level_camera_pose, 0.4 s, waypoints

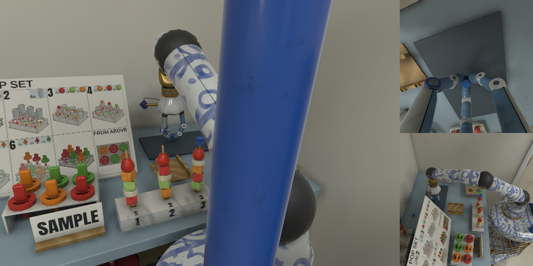R -85 393 879, 1 100 1, 40 -1 91, 13, tips 0 -15 146, 12 7 147, -14 8 146. Base. Camera 438, 2 40 92, 100 -5 0
R479598470501600501540499591013t500500500i500500500m500500500 B500500500

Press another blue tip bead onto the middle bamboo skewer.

R479571463500600501531499595000t500504498i495497497m505497498
